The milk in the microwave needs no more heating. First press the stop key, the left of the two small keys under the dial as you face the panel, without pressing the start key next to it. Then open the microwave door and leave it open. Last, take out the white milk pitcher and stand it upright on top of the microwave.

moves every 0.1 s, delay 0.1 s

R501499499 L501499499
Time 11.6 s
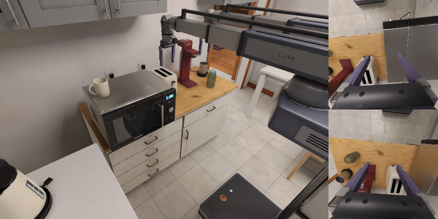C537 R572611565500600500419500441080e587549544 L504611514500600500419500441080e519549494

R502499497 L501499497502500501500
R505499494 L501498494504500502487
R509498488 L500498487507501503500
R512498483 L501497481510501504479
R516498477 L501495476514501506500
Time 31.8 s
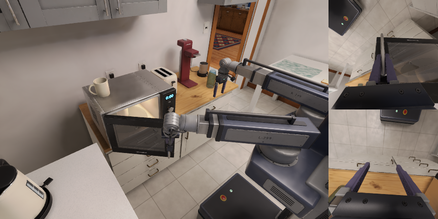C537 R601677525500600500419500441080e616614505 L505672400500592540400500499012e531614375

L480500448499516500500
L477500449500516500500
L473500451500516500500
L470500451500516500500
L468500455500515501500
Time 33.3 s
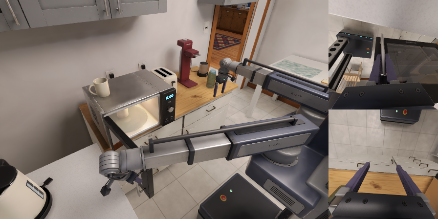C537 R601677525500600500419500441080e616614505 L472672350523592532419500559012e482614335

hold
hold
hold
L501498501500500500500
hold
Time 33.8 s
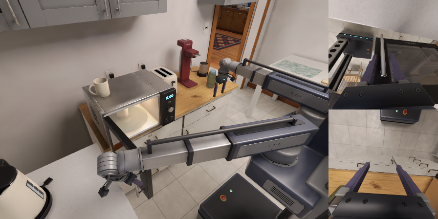C537 R601677525500600500419500441080e616614505 L471672349523592532420500559036e481614335

hold
hold
L497500495499499502504
L494501487498498503509
L494504474495495505500
L499505466494493507500
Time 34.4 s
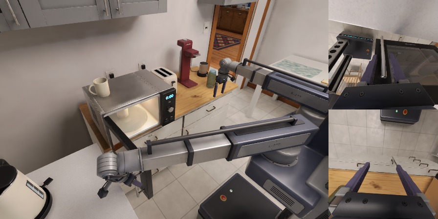C537 R601677525500600500419500441080e616614505 L469673347521593531419499559036e481614333

L518505469493489507500
L538503478494486506500
L551501495496484503500
L553499510499483501500
L548498523501482500500
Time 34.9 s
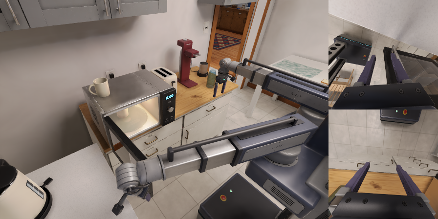C537 R601677525500600500419500441080e616614505 L480675335507597525409496542045e500614327

L543497531503482500500
L535496536505482499500
L527494539507482499500
L518494541508481499500
L512493544508482500500
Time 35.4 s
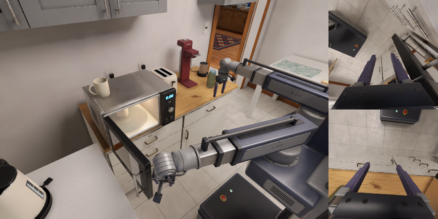C537 R601677525500600500419500441080e616614505 L500674350499595531401495512045e524614337

L504492546508482500500
L498492549508482501500
L491491550508483502500
L485490552508483503503
L480490553508484504500
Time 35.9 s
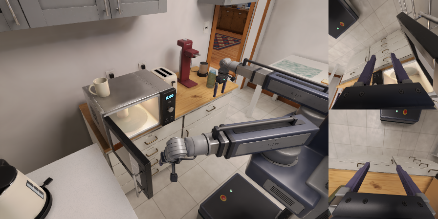C537 R601677525500600500419500441080e616614505 L501671373487590541402494480045e534614351

L477489553507485505506
L475488552507487507500
L475487552506488509505
L475484552506490511500
L477482552506491513503
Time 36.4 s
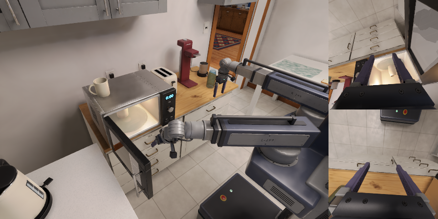C537 R601677525500600500419500441080e616614505 L490666398468583546411490456053e535614368

L478479551506492515500
L480475551506493516504
L483472549506495518500
L485469548506496519504
L488466546507497519500
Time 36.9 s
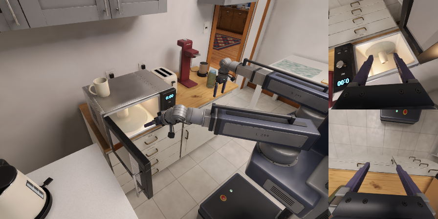C537 R601677525500600500419500441080e616614505 L479655426441565548423472443064e541614390

L491463544507497519505
L494462539507498519500
L497460536507499519505
L500460532508500518500
L501462529507500517506
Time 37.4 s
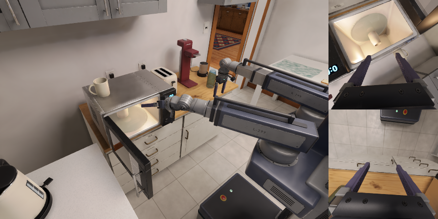C537 R601677525500600500419500441080e616614505 L476640444424540551435458436074e546614401

L501466524506501514500
L501472519505501512500
L501478514504501509500
L501485510503501506500
L501491505
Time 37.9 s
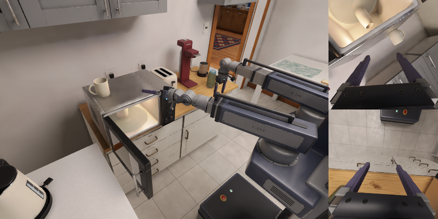C537 R601677525500600500419500441080e616614505 L476624456418516555445451432080e548614408

hold
L501498500500500501500
hold
hold
hold
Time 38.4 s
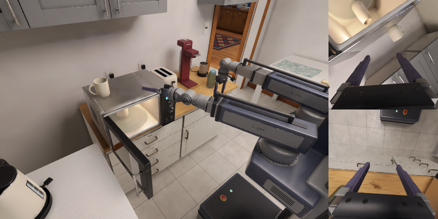C537 R601677525500600500419500441080e616614505 L476623457418514555446451432080e549614408

hold
hold
L500499499
hold
hold
L500500500
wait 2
R500500500 L500500500500500500500
R500504500e500505500 L500504500e500505500
R500509500e500510500 L500509500e500510500
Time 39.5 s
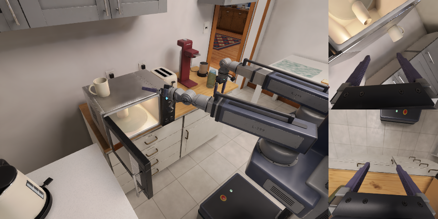C537 R601677525500600500419500441080e616614505 L476623457418514555446451432080e549614408

R500515500e500516500 L500515500e500516500
R501521500e500520500 L500521500e500520500
R501526500e500524500 L501526500e500524500
R501530500e500525500 L501530500e500525500
R500530500e500525500 L501529500e500525500
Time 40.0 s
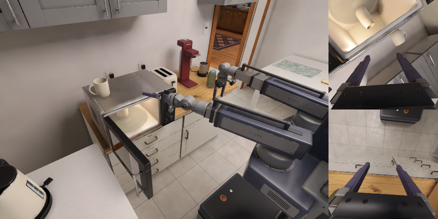C537 R601686525500600500419500441080e616622505 L476633457418514555446451432080e548622408

R500530500e500525500 L500528500e499525500
R500529500e500524500 L500525500e500524500
R500530500e500524500 L500526500e500524500
R500530500e500524500 L500526500e500524500
R500530500e500524500 L500527500e500524500
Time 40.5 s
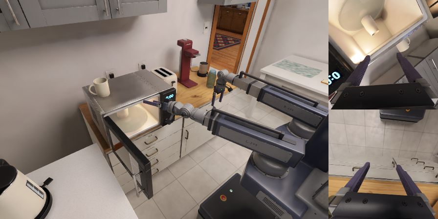C537 R601700525500600500419500441080e616637505 L476647457418516555445451432080e548637408

R500530500e500524500 L500525500e500524500
R500531500e500524500 L501527500e500524500
R500530500e500524500 L501526500e500524500
R501531499e500525500 L501527500e500525500
R501530499e500525499 L500525500e500525500
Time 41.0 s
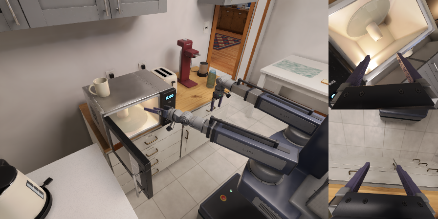C537 R601713525500600500419500441080e616650505 L476660457418516555445451432080e548650408

R500531500e500524500 L500526500e500524500
R500530500e500524501 L500525500e500524500
R500530500e500524500 L500526499e500524500
R500530500e500524500 L500526499e500524500
R500527500e500524500 L500524500e500524500
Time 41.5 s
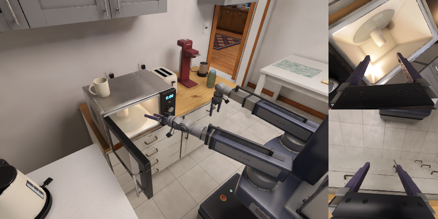C537 R601724525500600500419500441080e616660505 L476671457418515555445451432080e548660408

R500523500e500524500 L500519500e501524500
R501516500e500517500 L501513500e501517500
R500508500e500508500 L501506500e501508500
hold
R500499500 L500499500
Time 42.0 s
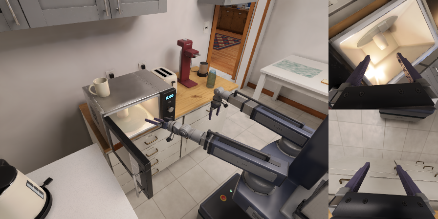C537 R601732525500600500419500441080e616669505 L476678457418514555446451432080e549669408

hold
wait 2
L497499502502500499500
L494499505504499497500
L488498510507499495500
L484498515510499494500
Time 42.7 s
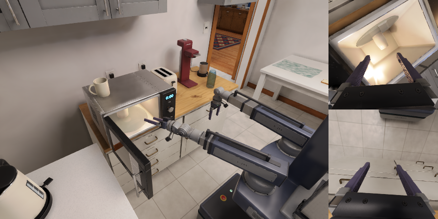C537 R601732525500600500419500441080e616669505 L474678458418514555445456429080e546669410

L477497519513499492500
L473497523515498491500
L467497526515498491500
L464497529515498491500
L461497531513499492500
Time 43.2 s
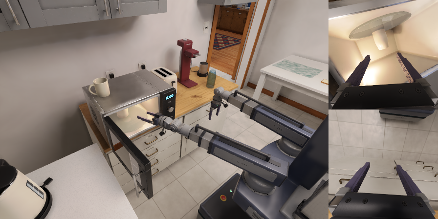C537 R601732525500600500419500441080e616669505 L461677469418512556443480421080e535669418

L460498532511499494500
L461498529508499495500
L465498526506499496500
L471498522504500498500
L476498518502500499500
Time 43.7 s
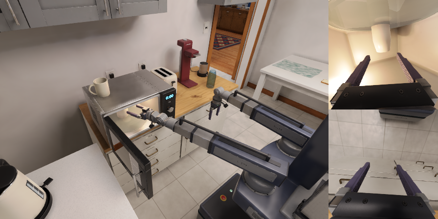C537 R601732525500600500419500441080e616669505 L443677483418512556443498418080e516669432

L483499512501500499500
L488499508
L495499504
hold
hold
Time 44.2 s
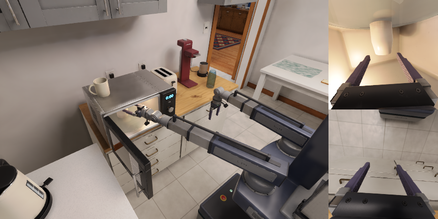C537 R601732525500600500419500441080e616669505 L436677488418512557443500418080e507669438

L500498500
hold
hold
hold
L501498500500500500500
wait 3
L496498503
L492497506
L485497511501500501500
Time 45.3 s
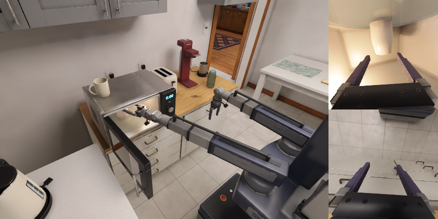C537 R601732525500600500419500441080e616669505 L435677488418511557443500418080e507669439

L480497514
L475497517
L473498519
L474499518
L477501516499500499500
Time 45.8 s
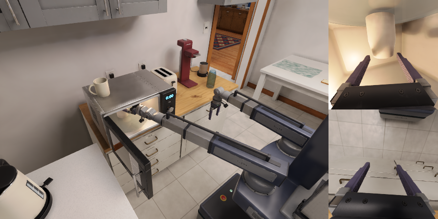C537 R601732525500600500419500441080e616669505 L424676497418510557443500418080e494669448

L482502513
L486504510499500498500
L491505507498500498500
L495505503498500498460
L498503501499500498460
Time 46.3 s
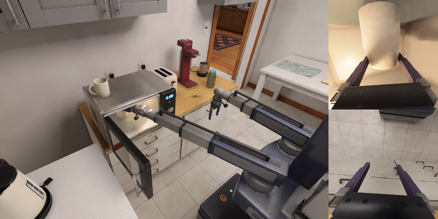C537 R601732525500600500419500441080e616669505 L416678502419513557443500418080e488669452

L500502500500500499460
hold
L501499500500500500460
L501499500500500500490
L501499500500500500490
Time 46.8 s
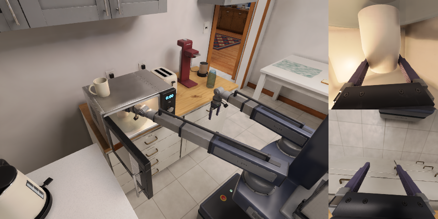C537 R601732525500600500419500441080e616669505 L415679502419515556443500418073e487669453

L501499500500500500490
hold
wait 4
L501497499500500501500
L502494498501500502500
L506490496502500503500
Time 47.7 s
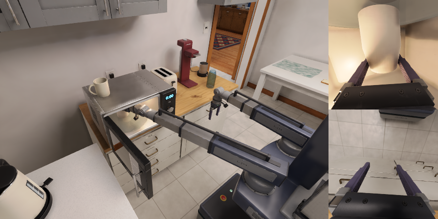C537 R601732525500600500419500441080e616669505 L416679502419515557443500418073e487669453

L511488493503500504500
L517490488
L522492485501500502500
L527495481
L531496478
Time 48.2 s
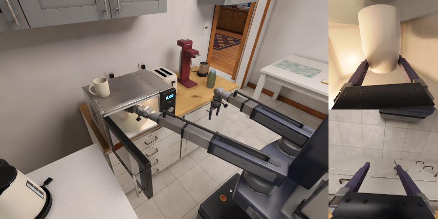C537 R601732525500600500419500441080e616669505 L423676497418509557443500418073e493669448

L536497475
L539497472
L542498470500499500500
L544498468
L545498469
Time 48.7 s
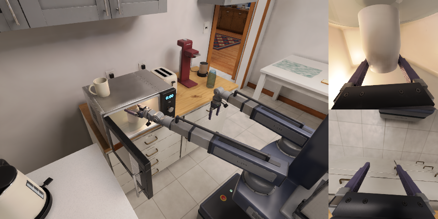C537 R601732525500600500419500441080e616669505 L441675484418509557443500418073e511669436

L545498468
L543498470
L541498471
L538498474
L534498476
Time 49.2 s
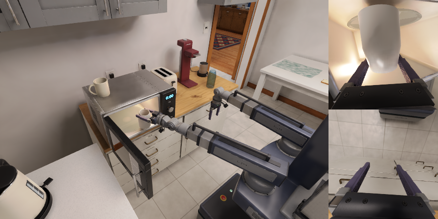C537 R601732525500600500419500441080e616669505 L462675469418509556444500417073e532669421

L529498479
L525498482
L520498485
L516499488
L512499492
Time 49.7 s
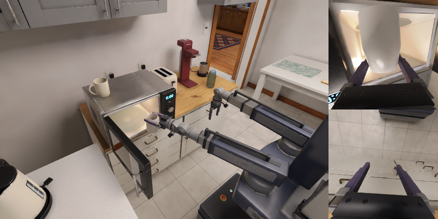C537 R601732525500600500419500441080e616669505 L476675459418509556444500417073e548669410

L509499494
L505498497
hold
hold
hold
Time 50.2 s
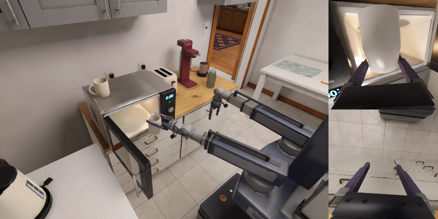C537 R601732525500600500419500441080e616669505 L478675458418509556444500417073e550669408

R501498500 L501498500
R501494500e500495500 L501494500e500495500
R500489500e500490500 L501489500e500490500
R500484500e500485500 L500483499e500485500
R500479500e500481500 L500478499e500481500
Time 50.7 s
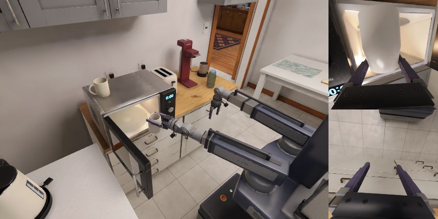C537 R601730525500600500419500441080e616668505 L478673458418509556444500417073e550668409

R501474500e500477500 L500473500e500477500
R501470499e500476500 L501469500e500476500
R500469499e500476500 L501469500e500476500
R500468500e500476500 L501470500e500476500
R500468500e500476500 L500470500e500476500
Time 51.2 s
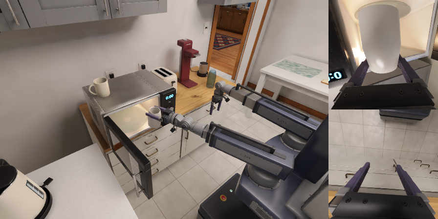C537 R601718525500600500419500441080e616656505 L478660458418507556443500417073e550656408

R501468500e500476500 L500471500e500476500
R501468500e500476500 L501472499e500476500
R500469500e500476500 L501473499e500476500
R500469500e500476500 L501472500e500476500
R500467500e500476500 L500470500e500476500
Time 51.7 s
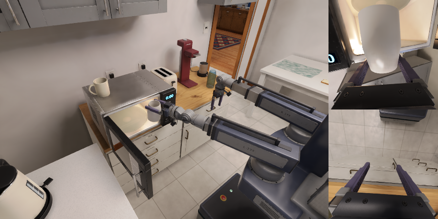C537 R601705525500600500419500441080e616644505 L478648458418507556444500417073e550644408

R501467500e500475500 L501470500e500475500
R501468500e500476500 L501472500e500476500
R501469500e500476500 L501473500e500476500
R500468500e500476500 L500472500e500476500
R500468500e500476500 L500472500e500476500
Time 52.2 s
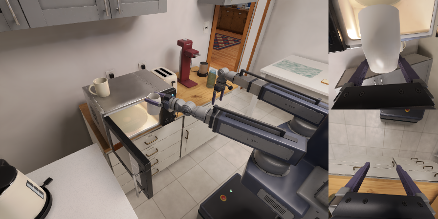C537 R601693525500600500419500441080e616631505 L478635458418507556444500417073e550631409

R500468499e500476500 L500471499e500476500
R501468499e500476500 L501471499e500476499
R501468500e500476500 L501472499e500476500
R501469500e500476500 L501473500e500476500
R500472500e500475500 L501475500e500475500
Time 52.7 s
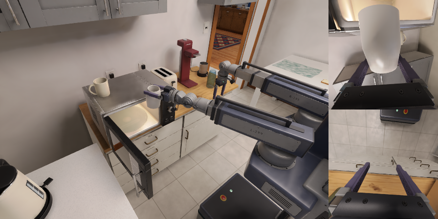C537 R601680525500600500419500441080e616619505 L478623458418507556444500417073e550619408

R500477500e500478500 L501480500e500478500
R500484500e500485500 L501486500e500485500
R501492500e500493500 L500493500e500493500
L500497500
hold
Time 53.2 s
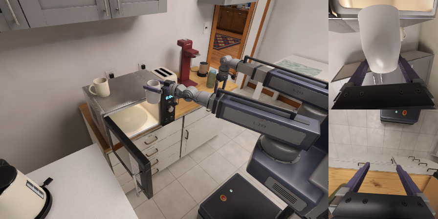C537 R601673525500600500419500441080e616610505 L478616458418509556444500417073e550610409

hold
hold
L498498502
L494498504
L488498508
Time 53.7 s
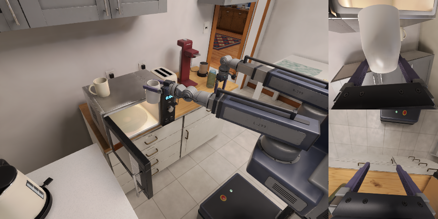C537 R601673525500600500419500441080e616610505 L477616459418509556444500417073e549610409

L484499511
L479499515
L475499518
L469498522
L465498525
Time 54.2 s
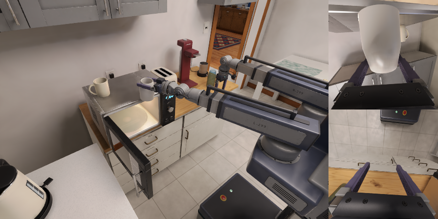C537 R601673525500600500419500441080e616610505 L465616466418509556444500417073e537610417

L462498526
L462499526
L466500523
L471501520500500499500
L477502516499500498500
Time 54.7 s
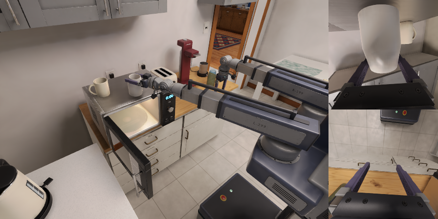C537 R601673525500600500419500441080e616610505 L449616478418509556444500417073e522610428

L482503512499500498500
L489505507498500498500
L495506503498500497500
L499505501
L501503500499500498500
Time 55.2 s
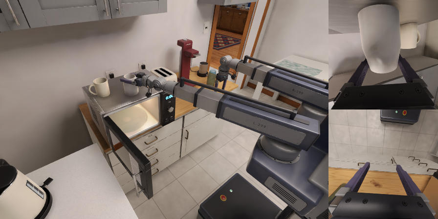C537 R601673525500600500419500441080e616610505 L442619483418514556444500417073e514610433

L501502500
L501501500499500499500
hold
hold
L501500500500500500510
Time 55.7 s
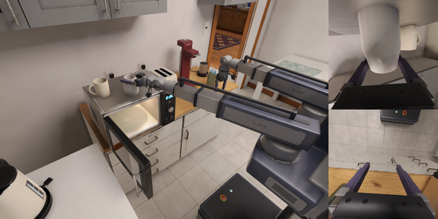C537 R601673525500600500419500441080e616610505 L442620483418515556444500417073e514610434

hold
hold
hold
L502499498
L505496496501500501500
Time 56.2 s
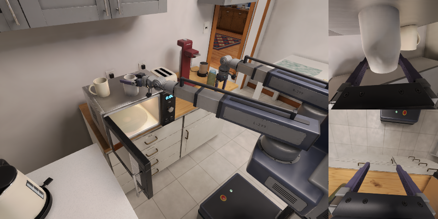C537 R601673525500600500419500441080e616610505 L442620483418516556444500417080e514610434

L510494493501500502500
L516493489502500503500
L523493485
L529494481
L534496477501500501500
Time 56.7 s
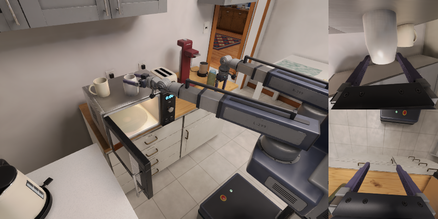C537 R601673525500600500419500441080e616610505 L451617477418512556444500417080e523610427

L538497474
L539497473500500501500
L537498475
L532498478
L526499482
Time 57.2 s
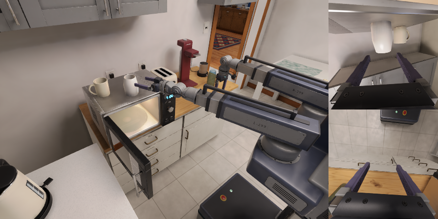C537 R601673525500600500419500441080e616610505 L467617465418511556444500417080e537610417

L520499486
L515499490
L509499495
L504499498
hold
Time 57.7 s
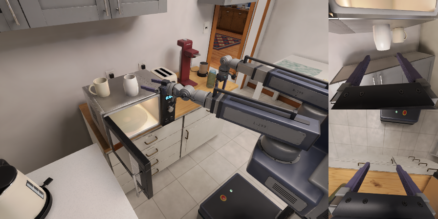C537 R601673525500600500419500441080e616610505 L475617460418510556444500417080e547610411

hold
hold
hold
hold
hold
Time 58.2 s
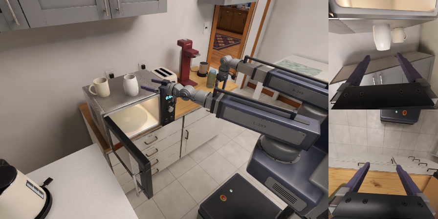C537 R601673525500600500419500441080e616610505 L475617460418510556444500417080e547610411

hold
hold
hold
hold
hold
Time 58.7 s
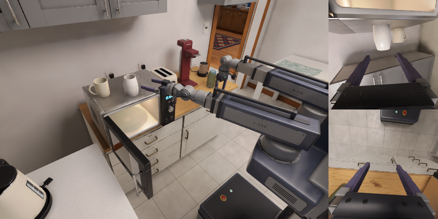C537 R601673525500600500419500441080e616610505 L475617460418510556444500417080e547610411

done
